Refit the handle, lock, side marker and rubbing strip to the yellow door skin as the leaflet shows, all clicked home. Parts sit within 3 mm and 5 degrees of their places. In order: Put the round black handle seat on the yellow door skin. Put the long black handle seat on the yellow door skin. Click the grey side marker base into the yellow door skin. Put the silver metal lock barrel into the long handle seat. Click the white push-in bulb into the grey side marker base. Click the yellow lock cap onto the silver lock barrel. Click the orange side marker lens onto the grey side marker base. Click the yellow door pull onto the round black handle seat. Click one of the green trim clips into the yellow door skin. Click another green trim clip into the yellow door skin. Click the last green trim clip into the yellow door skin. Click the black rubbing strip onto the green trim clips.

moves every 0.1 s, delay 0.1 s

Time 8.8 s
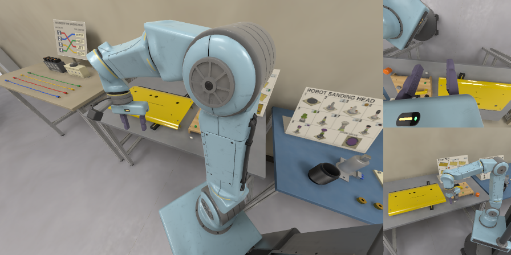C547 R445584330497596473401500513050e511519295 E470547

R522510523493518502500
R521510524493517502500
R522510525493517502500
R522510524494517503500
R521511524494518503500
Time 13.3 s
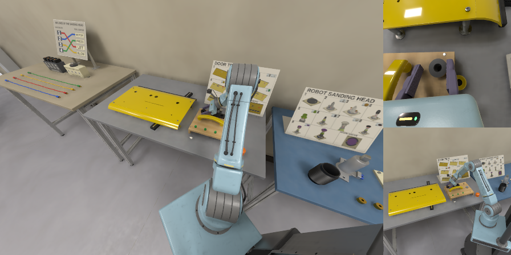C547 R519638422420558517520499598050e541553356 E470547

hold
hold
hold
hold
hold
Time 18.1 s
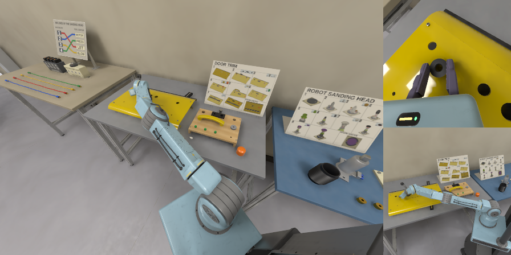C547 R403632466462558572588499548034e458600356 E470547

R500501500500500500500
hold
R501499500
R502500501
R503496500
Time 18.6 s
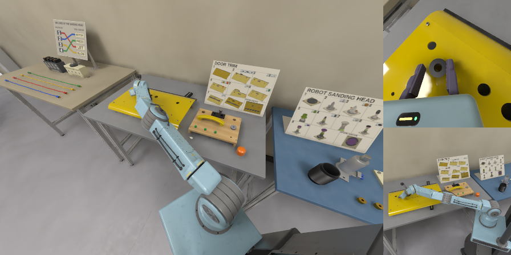C547 R403632466462558572588499548044e458600356 E470547

R504490497
R510486492500499500508
R520488488499498500500
R528491486499497499500
R535493485499495499500
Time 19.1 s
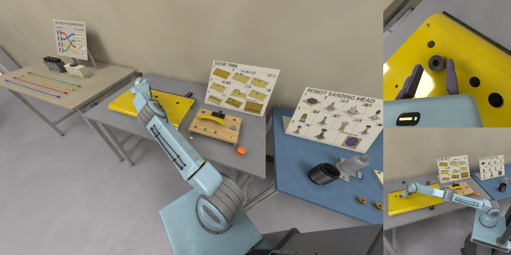C547 R408627464461558572587499549053e458588352 E470547

R542495483498494499500
R548495481498494499500
R548496480498494499500e546456499
R548497481498493499500e544464499
R548497482498493499500e543469498
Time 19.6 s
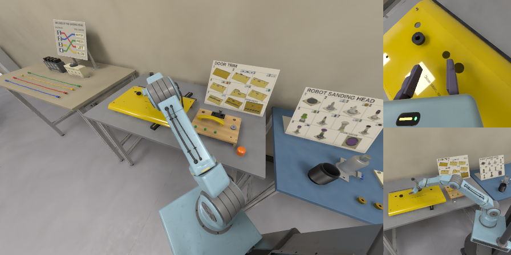C547 R431624454455560566582499557052e477561349 E470547

R549497483498494499500
R549499483498494499500
R550499483498493499500
R551499484498493499500
R551499484499494499500
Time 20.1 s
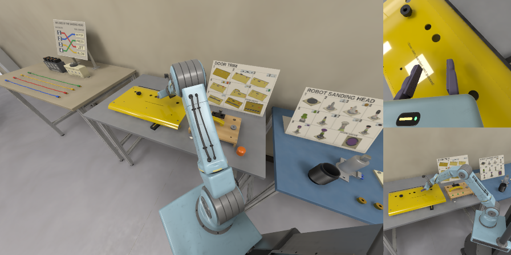C547 R457623444448563558574499567052e498547347 E470547

R550500484499494499500
R551500483498493499500
R552500484498493498500
R552500484498494498500
R551501484498494499500
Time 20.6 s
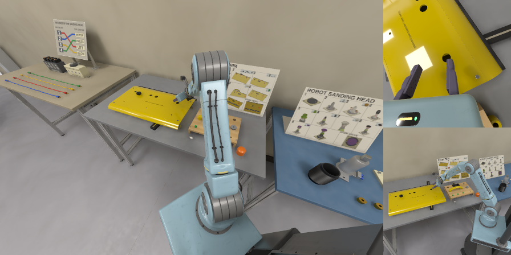C547 R483622434443565550565498576052e513540343 E470547

R553501484498494499500
R553501484498494499500
R552501484499493499500
R553502484499493498500
R552502484498494498500
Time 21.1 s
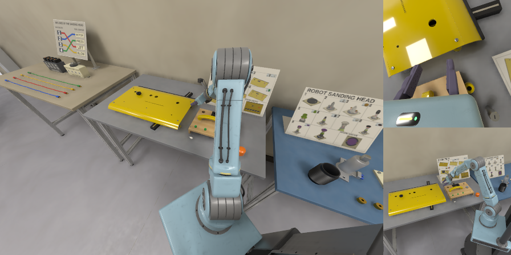C547 R510622425439567542555499583052e527537341 E470547

R551502484498494499500
R553503484498494499500
R552504484499493498500
R550505484499493498500
R548505484499494498500
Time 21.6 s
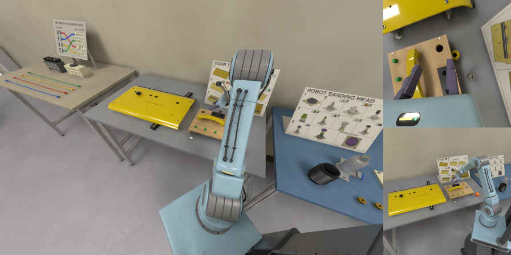C547 R537624416436570532544499590052e540539341 E470547

R538506487499495499500
R527508492499496499500
R514507496
R505503498
hold
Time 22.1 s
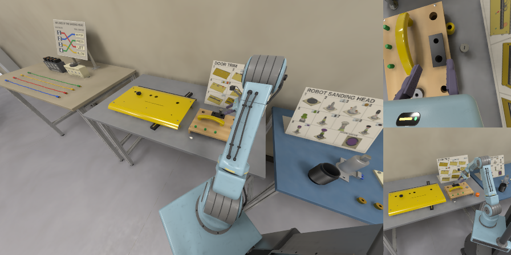C547 R554627410435572526537499593052e550542342 E470547

hold
R499508500500500501500
R497516500
R496519501
R494517501
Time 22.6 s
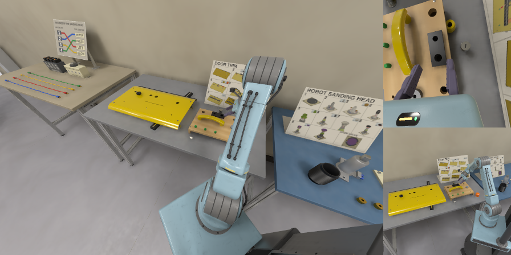C547 R554630409435571526537500593052e551544343 E470547

R494516502
R495513502
R497507499
R498502497
hold
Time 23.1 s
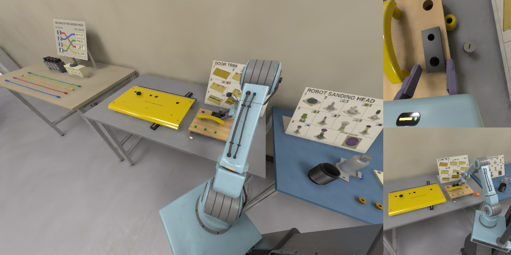C547 R552638410435571526537500593052e551546346 E470547

hold
R500501500500500500474
hold
R500500500
hold
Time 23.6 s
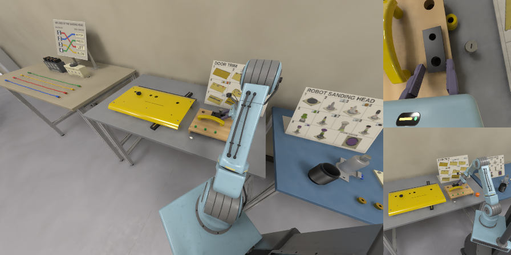C547 R551638409435571526537500593039e551546346 E470547

hold
hold
hold
hold
R500493500
